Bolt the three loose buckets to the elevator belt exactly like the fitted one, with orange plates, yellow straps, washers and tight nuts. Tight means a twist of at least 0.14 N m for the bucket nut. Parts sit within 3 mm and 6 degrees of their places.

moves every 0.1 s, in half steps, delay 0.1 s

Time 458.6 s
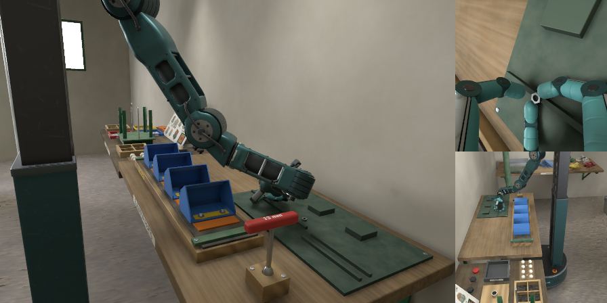C515 R531596469483573566519568429017t500484636i515509637m485509636e487535428

Rt500504500i500500499m500500499
Rt500504500i500500499m500500499
Rt500504500
Rt500504500
Rt500505500
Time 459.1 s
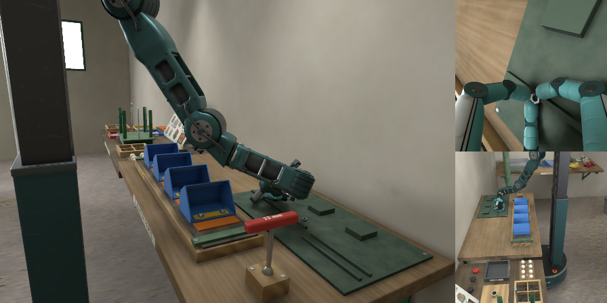C515 R531596469483573566519568429011t500491636i514508637m486508636e487536428

Rt500500499i499499499m501499499
Rt500500499i496498498m504498498
Rt500500498i495497497m505497497
Rt500502498
Rt500502499
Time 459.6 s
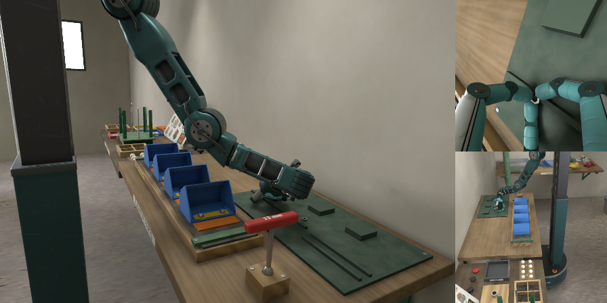C515 R531596469483573566519568429008t500493635i513507636m487507636e487536428

R500498500t500501500
R500492500
R500486500
R500472500
R497456495500502500500
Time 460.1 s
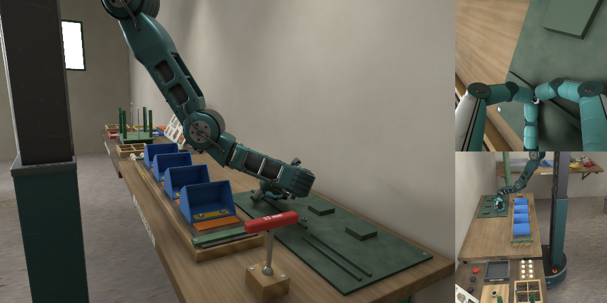C515 R531594469483573566519568429007t500494635i513507636m487507636e486536429

R492436482500510500500
R485420466500518500500
R474414445502530500500
R464420426502542500500
R455440412502550500500
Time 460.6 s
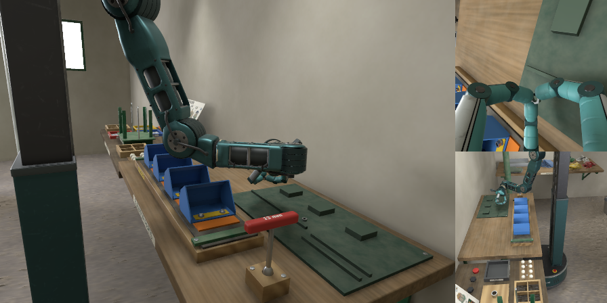C515 R527574459495574567506568427007t500494635i513507636m487507636e466545427

R450458403502554500500
R449480400502558500500
R447500402500562500500
R445526409500562502500
R446546422500558502500
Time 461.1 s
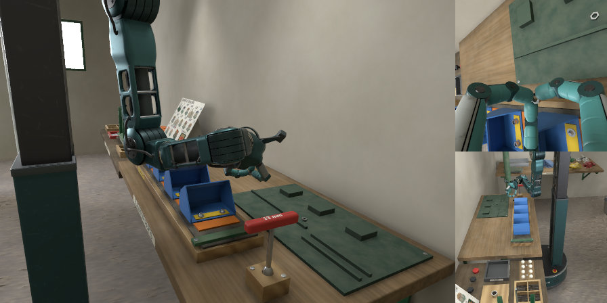C515 R514567433531573561468568434007t500494635i513507636m487507636e443549434

R458562451500542500500
R470568481498526500500
R484554498498514502500
R493534505t500501499
R497516503
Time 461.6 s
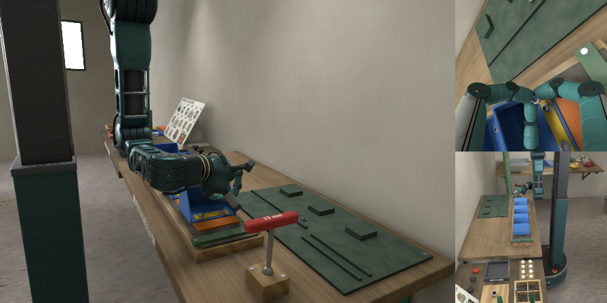C515 R506582425547573550451568446007t500494635i513507636m487507636e437549443

hold
hold
hold
R494502501
R485504501
R479508501500502500500
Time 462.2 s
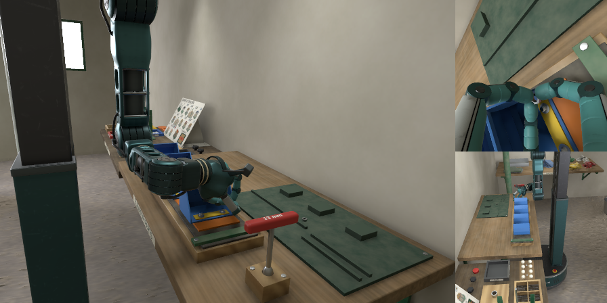C515 R505583425546573550451568446007t500494635i513507636m487507636e437549444

R477510501
R483510504
R491510502
R498508502
R500502500
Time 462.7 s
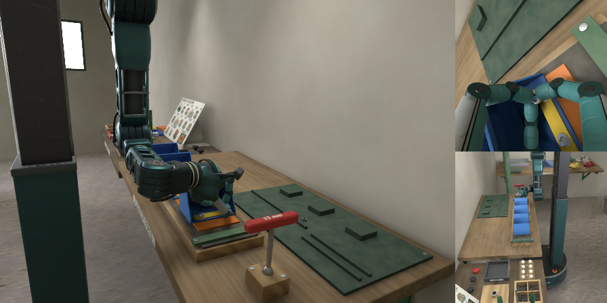C515 R501586426547573549450568447007t500494635i513507636m487507636e436548447

hold
hold
R500502500
R500504500
R500506498
R500506498
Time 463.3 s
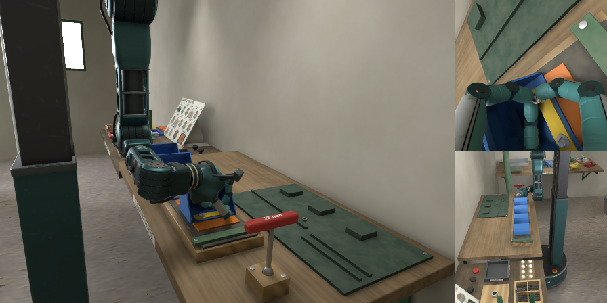C515 R501586426547573549450568446007t500494635i513507636m487507636e436548447

R498504500
R500504500i496498498
R500502500i496498498
Ri496498498
Rm504498498
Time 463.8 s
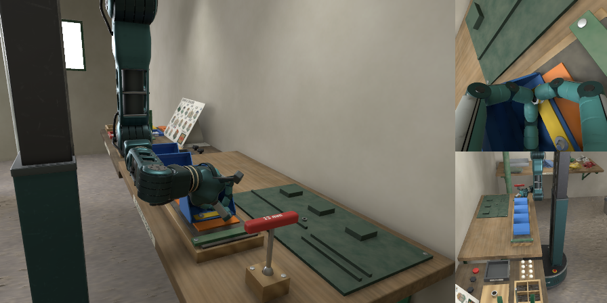C515 R501587426547573549450568446007t500494635i513507636m487507636e436548446

Ri496499498m504498498
Ri497499498m503499498
Ri499500500m501500500
Rt500499500i501500500m499500500
R498500498t500498500i501501500m499501500
Rt500497500i502501500m498501500
Rt500497500i502501500m498501500
Rt500494501i504502500m496502500
Rt500492501i502501500
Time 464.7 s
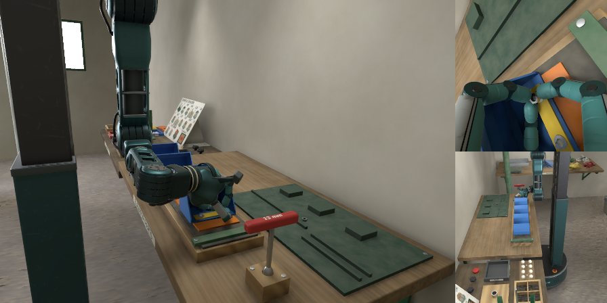C515 R500587425547573549450568446014t500490635i516509636m484509636e436548446

Rt500492501
Rt500492502i499499500m498501501
Rt500493502m498501501
R502500502
R502500502t500495502m498501500
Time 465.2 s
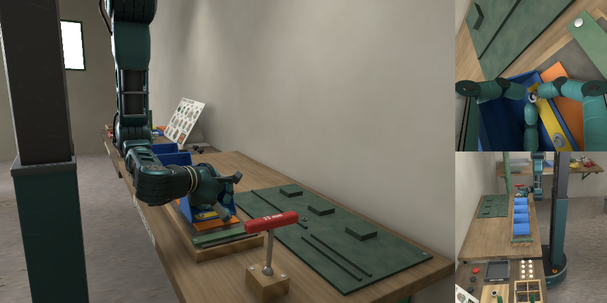C515 R500587425547573550450568447021t500483635i516509636m482510636e436548446

R500500502t500498502m500500499
R500500502t500502500i497498498m504498498
R500496498t500504499i496497498m505497498
R501492494t500503499i496498498
R504478482t500500499i499500500m501499500
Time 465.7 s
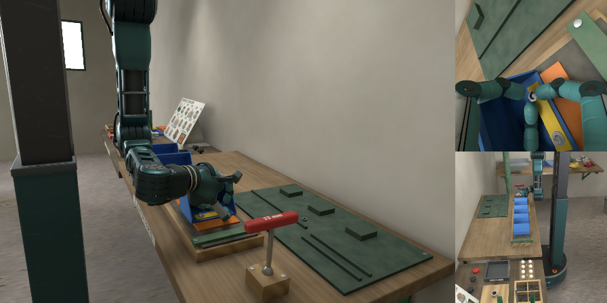C515 R500587424547573549450568446016t500484635i513507635m485509635e437548446

R511460472498500500500t500497501i504502501m498501501
R521436470487498495500t500495502i506503502m497502502
R531420474472494489500
R540424485449484480500
R548436495431472470500
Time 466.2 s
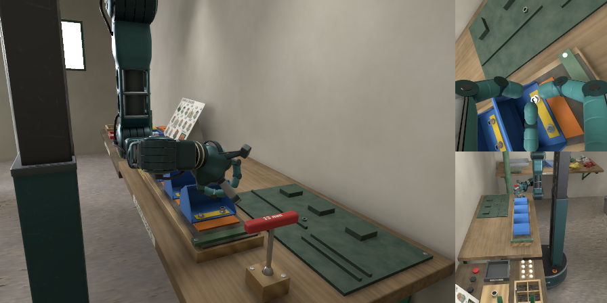C515 R505572417549578539456561434023t500480637i517510636m483510636e439549441

R553452502424464464500
R555466502425462462500
R555476500425458460500
R556482498427454461500
R556486498429450461500
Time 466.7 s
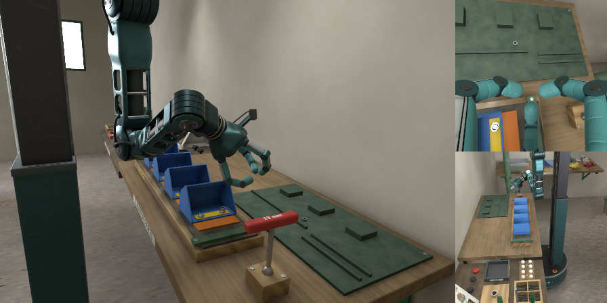C515 R521561416569573504499506400024t500479637i518510636m482510636e439549439

R556488498428446463500
R553492500430444466500
R551494501431440468500
R547500502432438472500
R544504504434434475500
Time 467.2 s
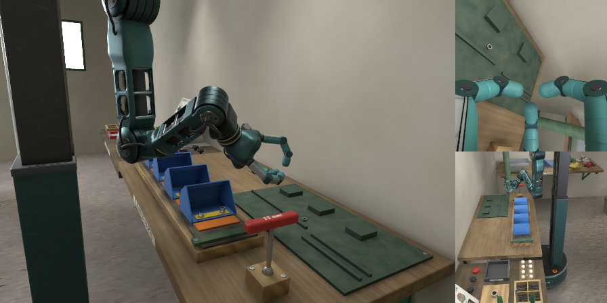C515 R536558416587549506538440430024t500479637i518510636m482510636e443549435

R541510507435430479500
R537516510436426485500
R534522514439424490500
R529526517444422495500
R522528519446420502500
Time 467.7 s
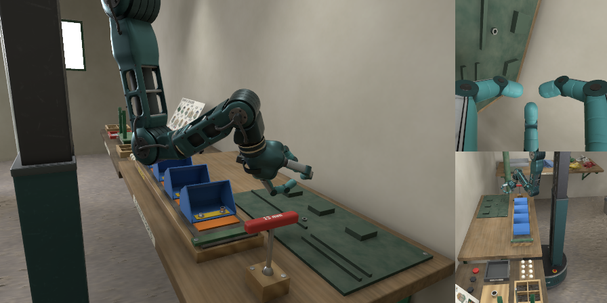C515 R546562419580548537548413508024t500479637i518510636m482510636e455548429

R515530522450418505500
R511532523455414510500
R505530524458414515500
R500526527461414520500
R498526528464414523500
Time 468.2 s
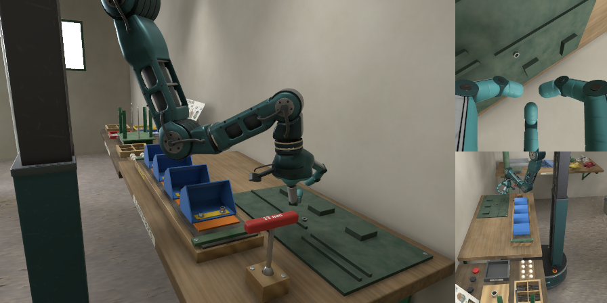C515 R548572426527577558515437576024t500479637i518510636m482510636e476541425

R508524527463412518500
R519522523462410514500
R528524521460412511500
R530526519460412511500
R530530519460414513500
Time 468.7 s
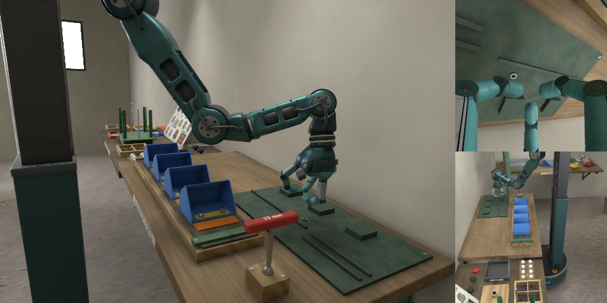C515 R551579431479593531459463583024t500479637i518510636m482510636e490533431

R530534519460418515500
R525538516462428514500
R519538515469442511500
R512536509480464506500
R505528503491484502500
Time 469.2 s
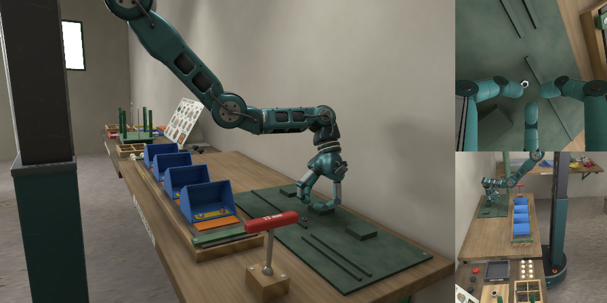C515 R558588434462590479417477551024t500479637i518510636m482510636e499526444

R500516500498494500500
hold
R500502500
hold
hold
